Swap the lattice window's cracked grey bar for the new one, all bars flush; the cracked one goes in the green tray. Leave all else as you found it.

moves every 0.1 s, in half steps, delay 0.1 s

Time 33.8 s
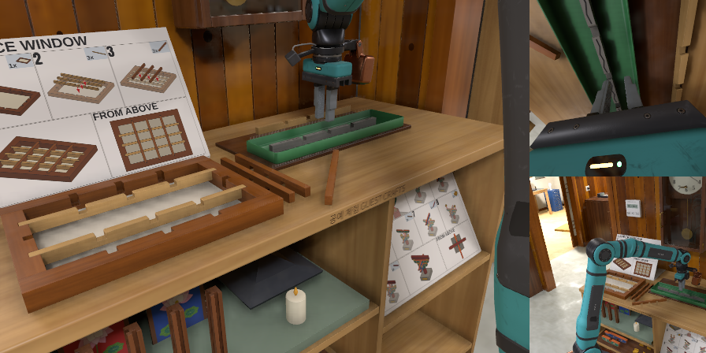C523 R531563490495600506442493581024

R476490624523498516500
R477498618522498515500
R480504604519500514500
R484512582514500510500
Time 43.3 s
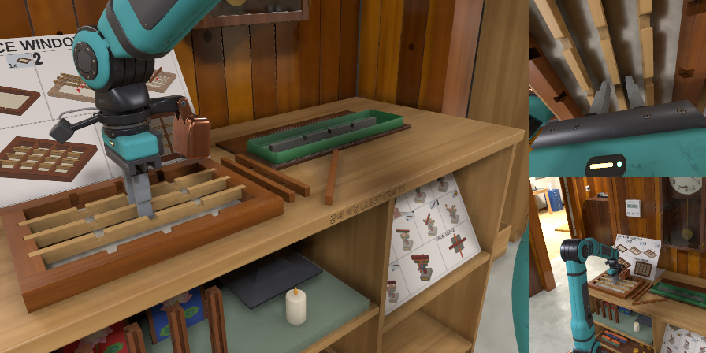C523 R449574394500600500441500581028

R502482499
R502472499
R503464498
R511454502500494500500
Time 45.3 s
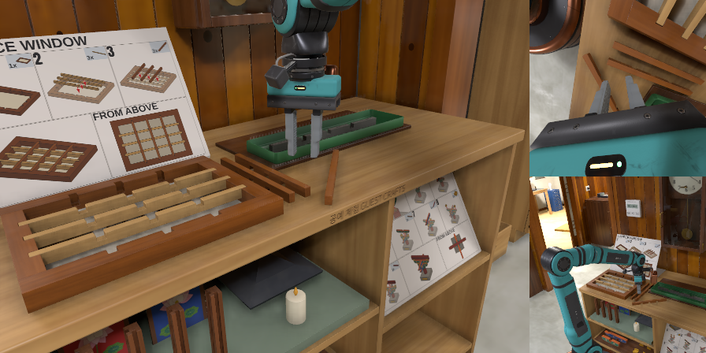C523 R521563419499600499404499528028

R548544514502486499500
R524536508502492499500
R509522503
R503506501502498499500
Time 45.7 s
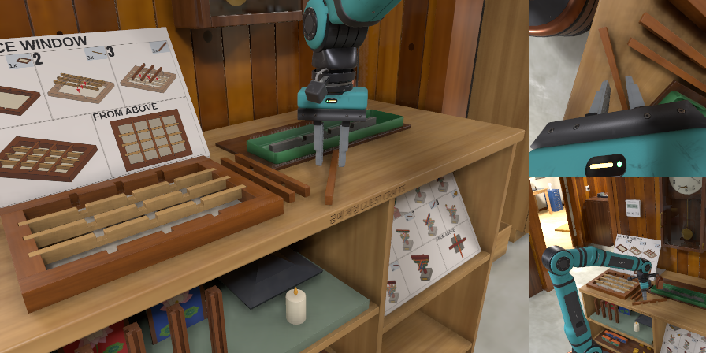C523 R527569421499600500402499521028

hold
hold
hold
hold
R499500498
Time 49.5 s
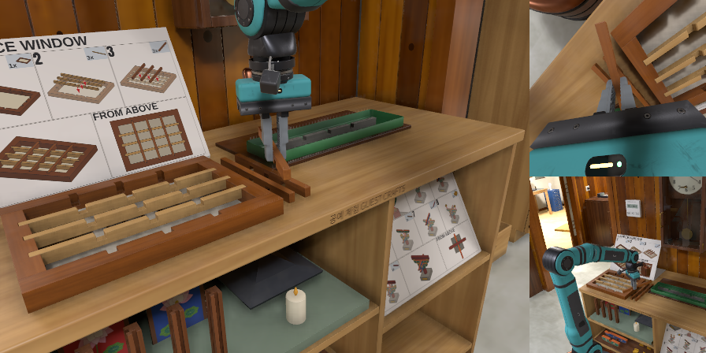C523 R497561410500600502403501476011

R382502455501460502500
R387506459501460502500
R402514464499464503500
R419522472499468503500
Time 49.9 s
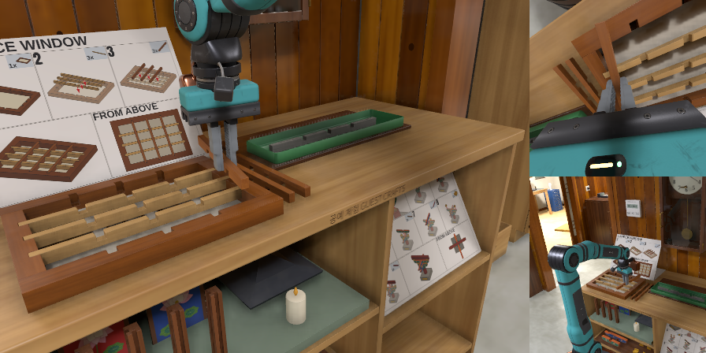C523 R475562402500600502413501451011

R445530479499478503500
R468532488499486503500
R487524494
hold
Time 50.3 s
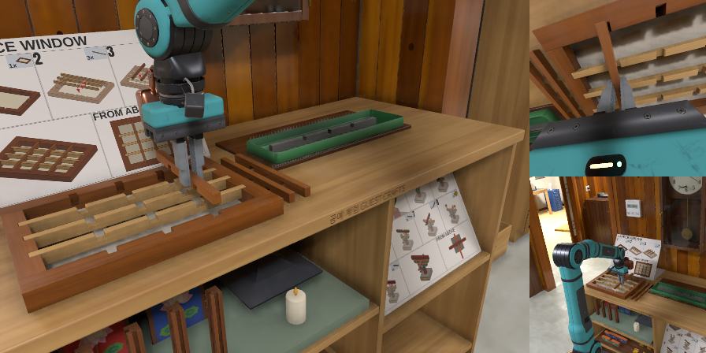C523 R468567400499600502418500442011

R501502497500498500500
hold
hold
hold
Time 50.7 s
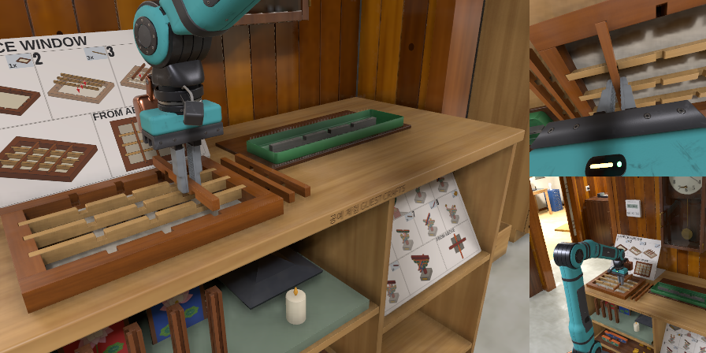C523 R468568400499600502419500441011

hold
hold
R504496499
hold
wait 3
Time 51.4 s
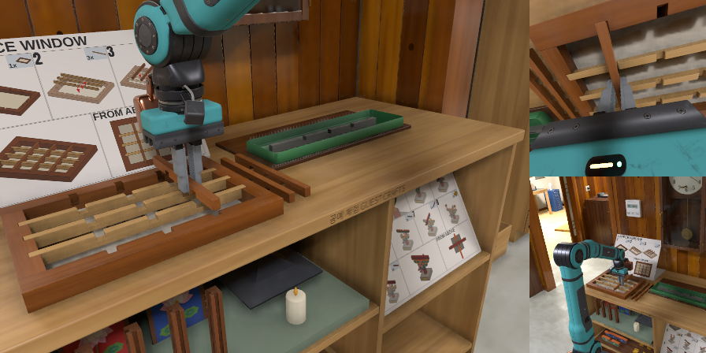C523 R468568400499600502419500441011

R502500499
R502502499
R502506499
R502506499
R502508499
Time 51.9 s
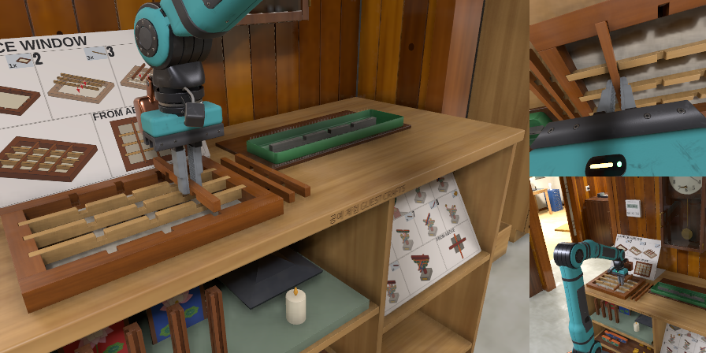C523 R468569400499600502419500441011

R503506498
R504506495
R504506495
R503508498
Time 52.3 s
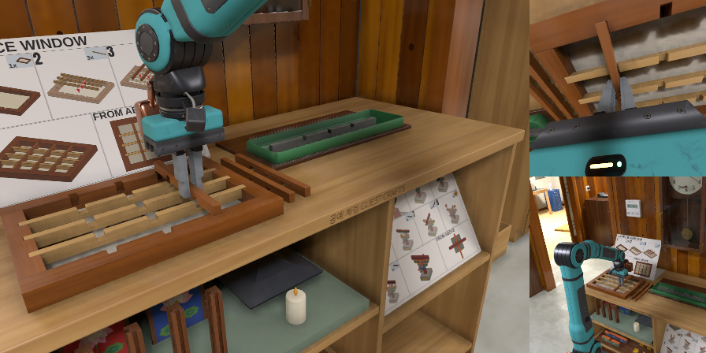C523 R468570399498600502419500441011

R502508499499500498500
R502510499
R502510499496500498500
R502512499
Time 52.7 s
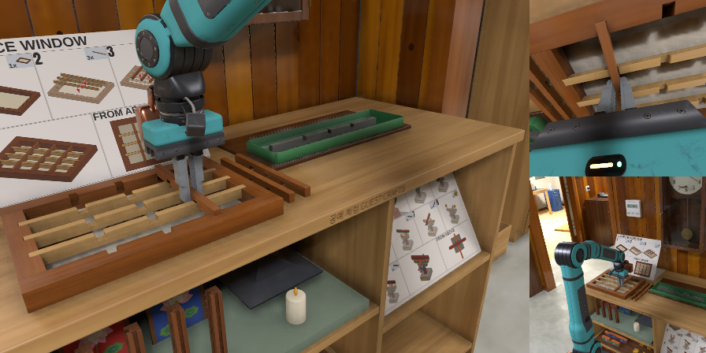C523 R468572399500600500419500441011

R502512499
R502508499
R502504499
hold
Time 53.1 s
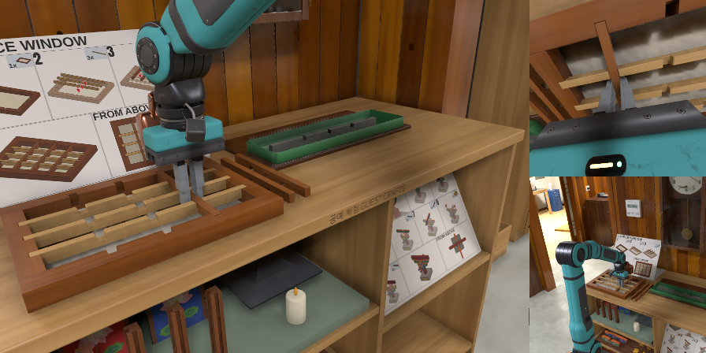C523 R468574399500600500419500441011

hold
R502498499500500500517
hold
hold
hold
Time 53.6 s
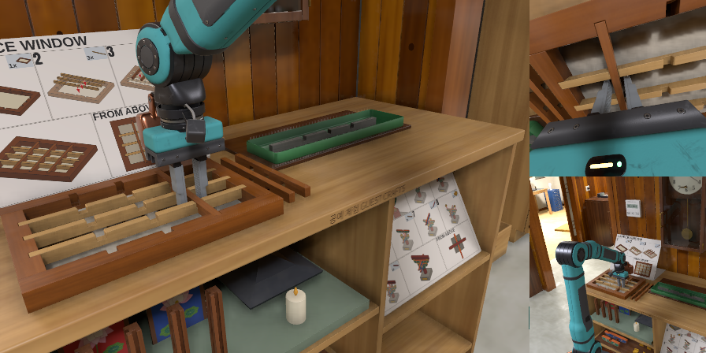C523 R468574399500600500419500441028

R502496499
R502488499
R502480499
R502468499
R504458499
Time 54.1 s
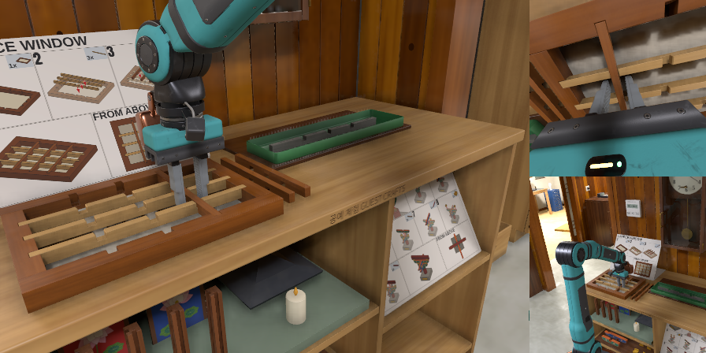C523 R468573399500600500419500441028

R515448509
R530442521
R558450541
R581462557
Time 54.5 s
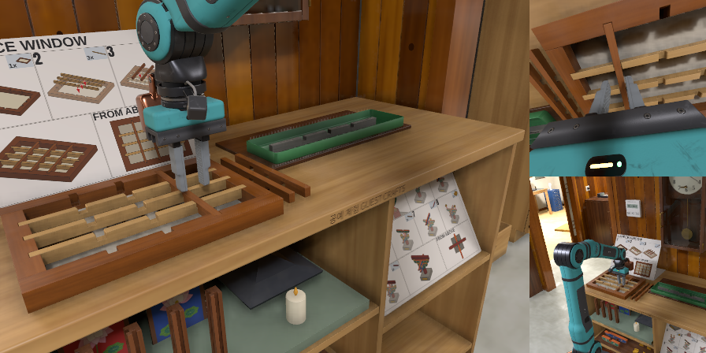C523 R472563403500600500419500441028

R597478571
R605490577
R605500577
R602510575
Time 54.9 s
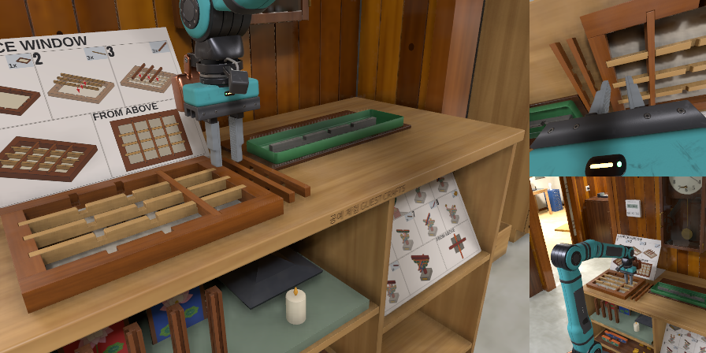C523 R489561415499600499419499441028

R588522564
R572534551
R548540533
R528540517
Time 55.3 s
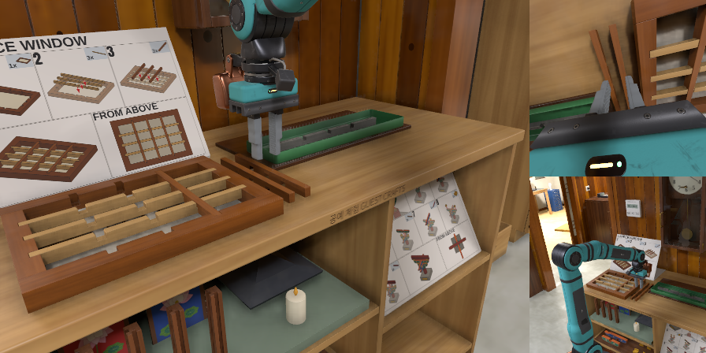C523 R502566425499600499419499441028

R512528507
hold
R502502499
hold
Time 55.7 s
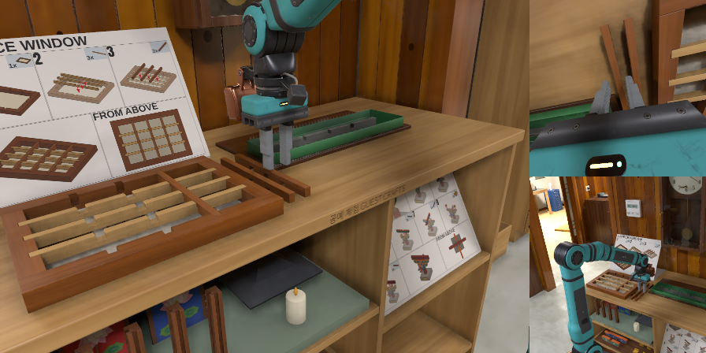C523 R503570426500600500419500441028

hold
R502508499
R502520499
R502530499
R502532499
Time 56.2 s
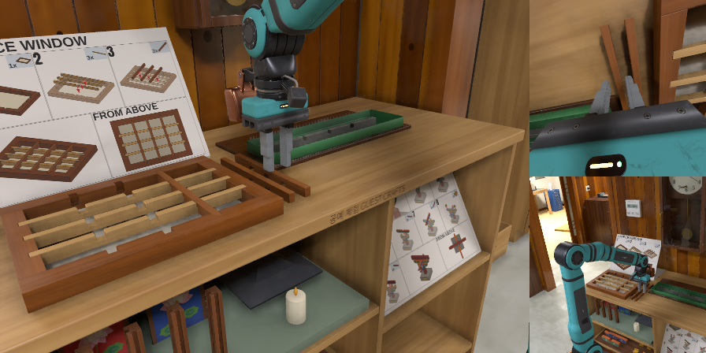C523 R503572426500600500419500441028

R502526499
R500518500
hold
hold
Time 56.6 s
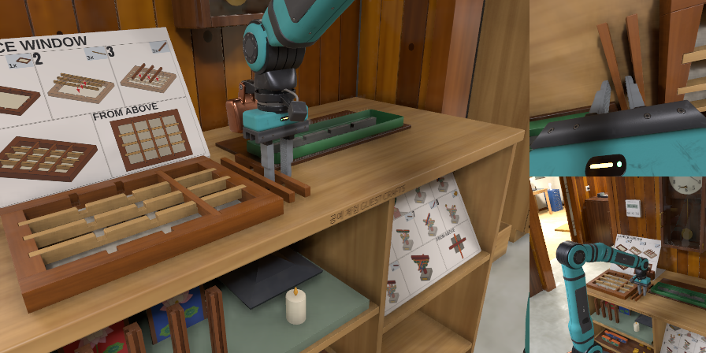C523 R503576426500600500419500441028

hold
hold
R501498497500500500472
hold
hold
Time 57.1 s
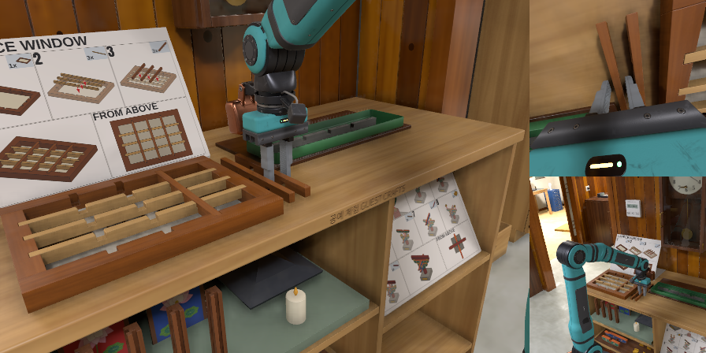C523 R503577426500600500419500441011

R502498499
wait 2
R502490499
R502478499
R502462499
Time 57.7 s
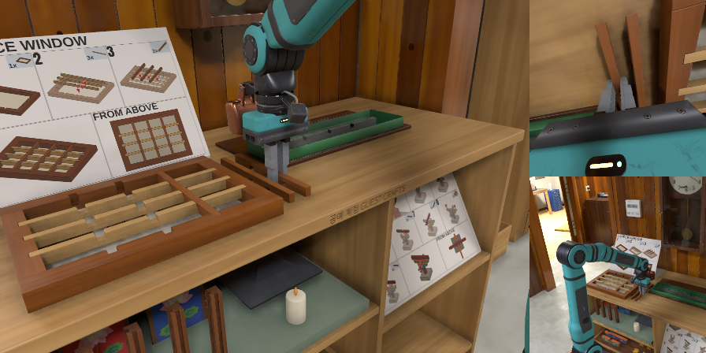C523 R503576426500600500419500441011

R499450498
R490442492
R479438483501500502500
R454444463
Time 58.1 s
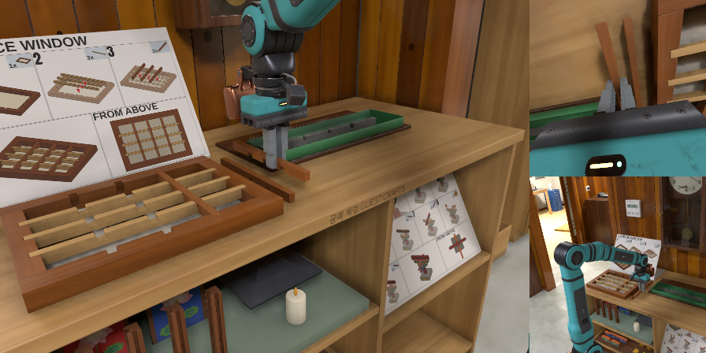C523 R501566424500600500419500441011

R432454447
R411472434
R402486428501500502500
R400494424
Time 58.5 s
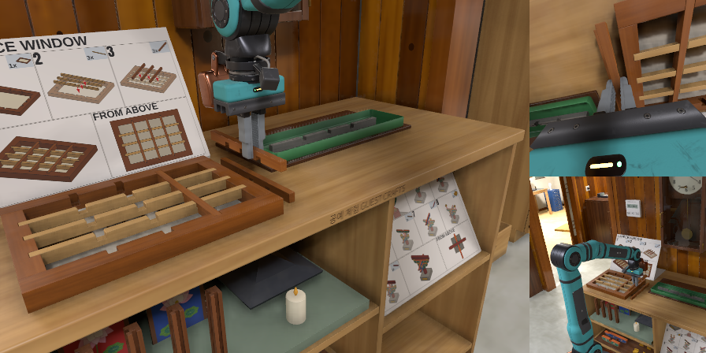C523 R489561415500600501419500441011

R399496423
R399498423
R397498424501500502500
R401502426
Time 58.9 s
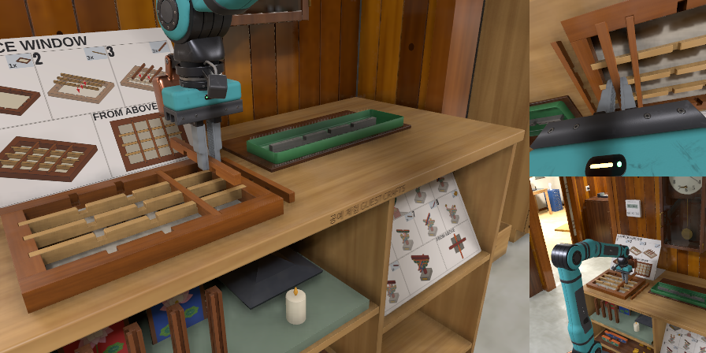C523 R469561401500600502419501441011

R405506428
R418516437499500503500
R433522448
R455530465
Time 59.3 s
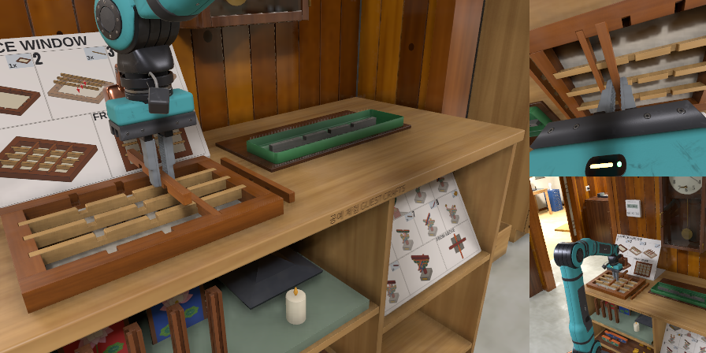C523 R455564390499600502419501441011

R474530479
R489522490
R497510495
hold
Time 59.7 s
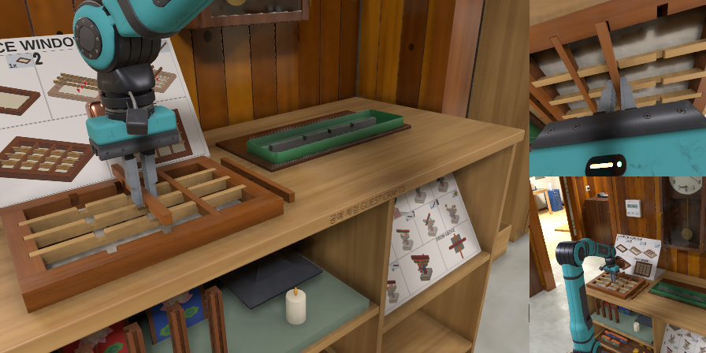C523 R453567389499600502419500441011

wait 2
R502500499
R502504499
R502508499
R502508499
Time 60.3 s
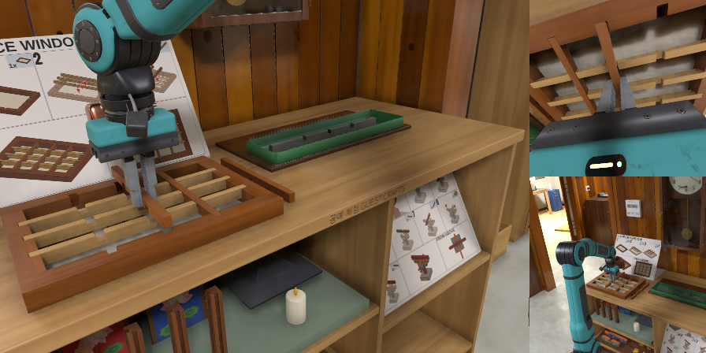C523 R453568389499600502419500441011

R502508499
R502506496
R504506495
R504506495
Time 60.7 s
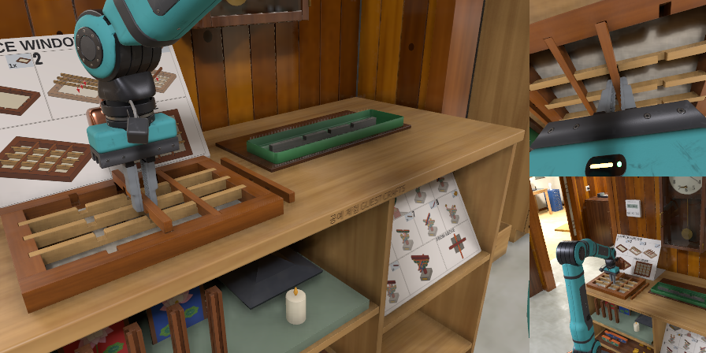C523 R453570388499600502419500441011

R503506498
R502508499497500499500
R502510499496500498500
R502512499
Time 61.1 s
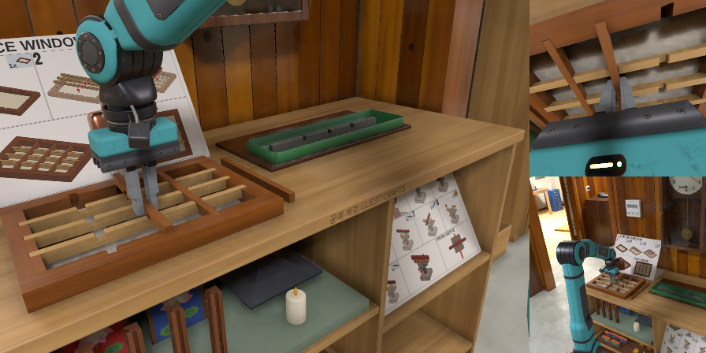C523 R453571388499600501419500441011

R502510499
R502510499
R502508499
hold
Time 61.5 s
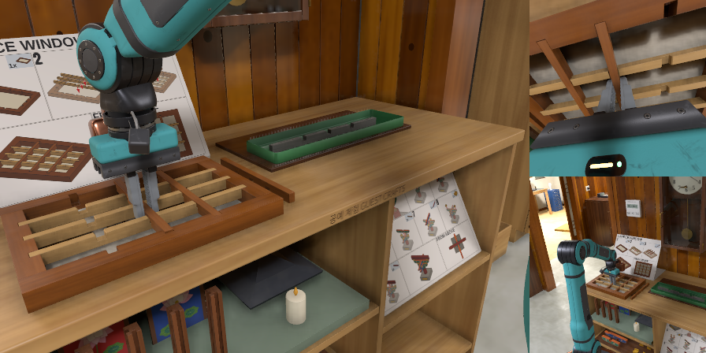C523 R453574388500600500419500441011

hold
R502500499500500500500
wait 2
R502500499500500500517
hold
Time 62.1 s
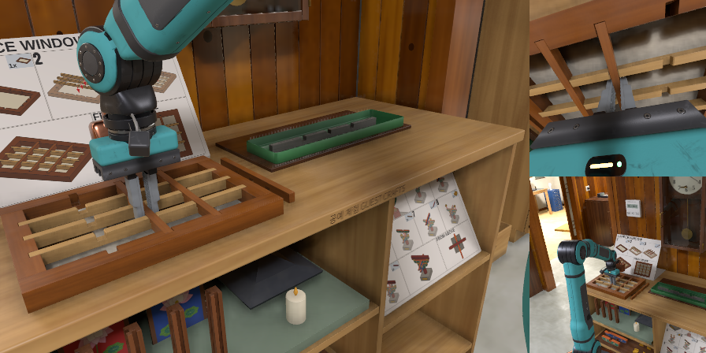C523 R453574388500600500419500441017

hold
hold
R502496499
R502488499
R502478499
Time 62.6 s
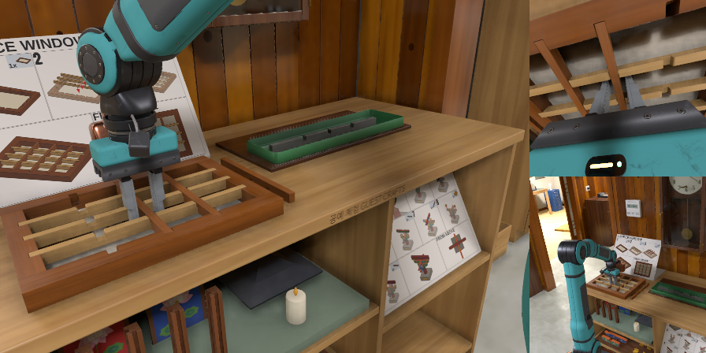C523 R453574388500600500419500441028

R502468499
R504458499
R513448508
R529442519
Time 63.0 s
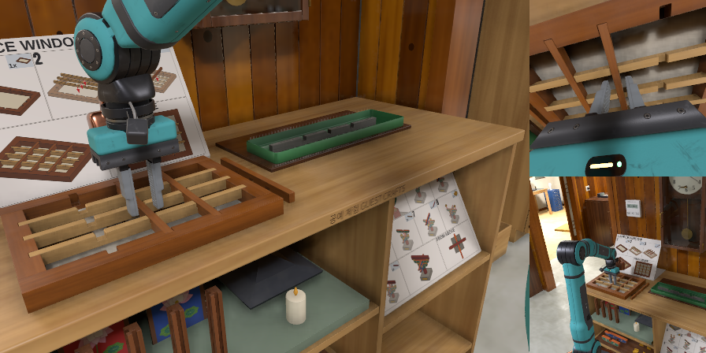C523 R453568389500600500419500441028

R557450539
R578462557
R597478571
R603488576
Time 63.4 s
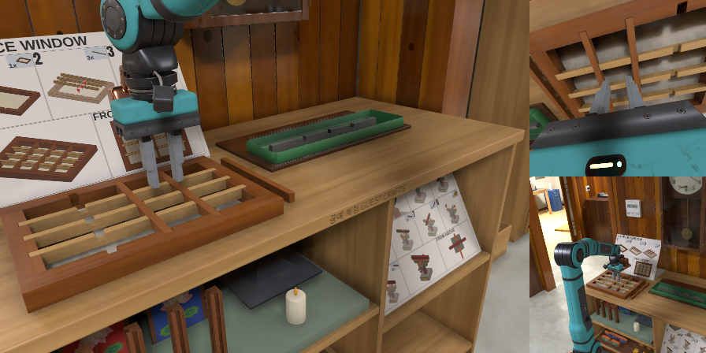C523 R467561399500600500419499441028

R607496576
R607498576
R606504574
R600510573
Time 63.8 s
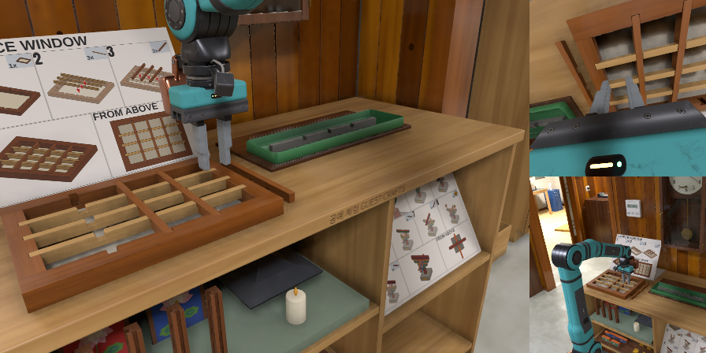C523 R484561412499600499419499441028

R587522563
R569532550
R545540533
R526538519
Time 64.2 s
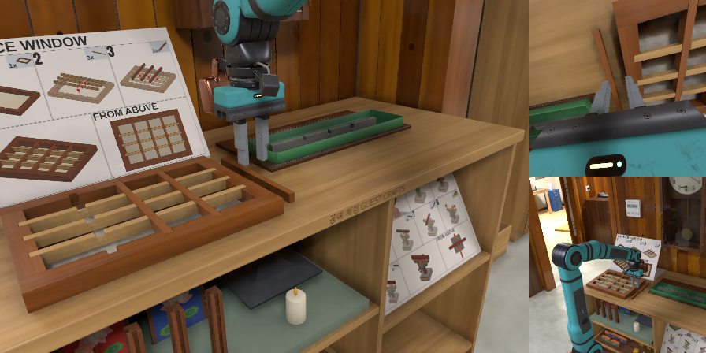C523 R495567420500600499419499441028

R513526506
hold
hold
hold
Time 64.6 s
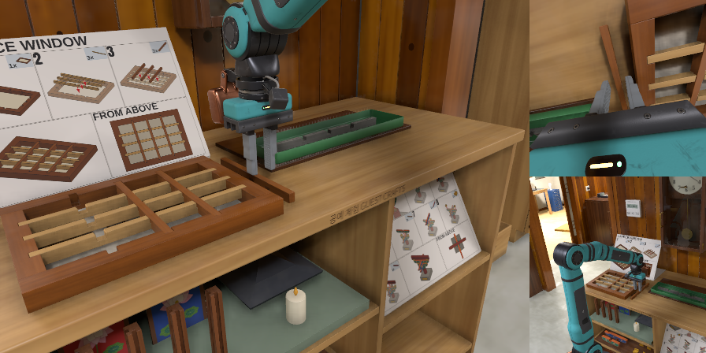C523 R496569420500600500419500441028

hold
R502510499
R503520501
R503530501
R503530501
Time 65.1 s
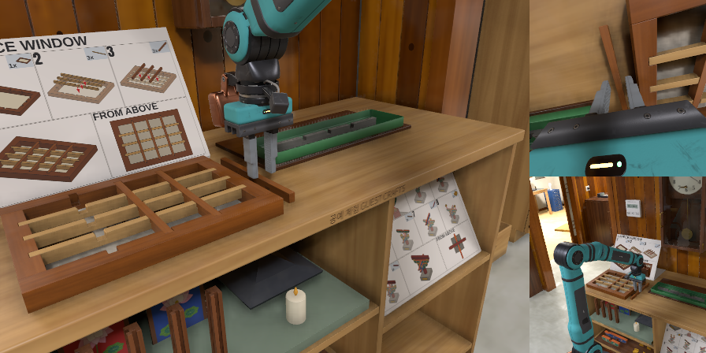C523 R496572421500600500419500441028

R502526499
R502518499
hold
hold
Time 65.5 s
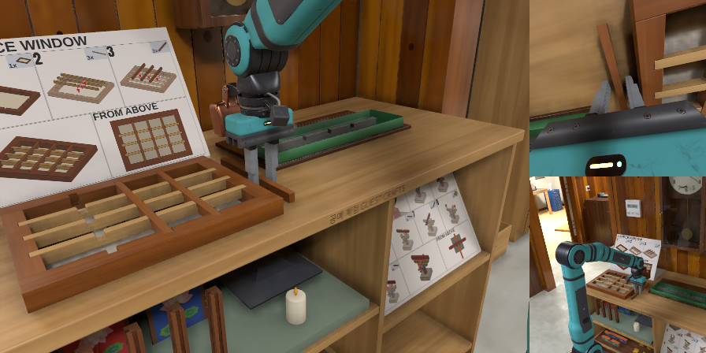C523 R496576421500600500419500441028

hold
hold
R499498498500500500472
hold
hold
